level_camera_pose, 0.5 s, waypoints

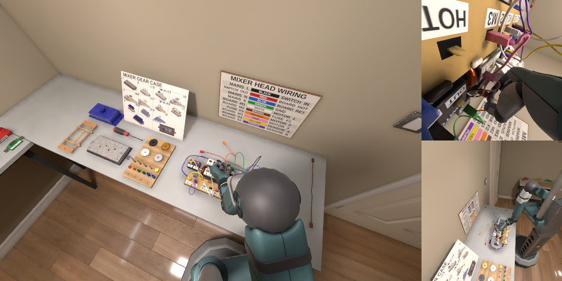R 67 737 336, 45 39 80, -89 10 45, 0, tips 18 40 107, 19 50 108, 7 45 62. Base. Head 82 58. Camera 855, 0 85 53, 100 0 0
R517684334545539580411510545000t500500500i500500500m500500500 B500500500 E500500

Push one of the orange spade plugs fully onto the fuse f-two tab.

R517684334545539580411510545010t500489501i498515500m499500511
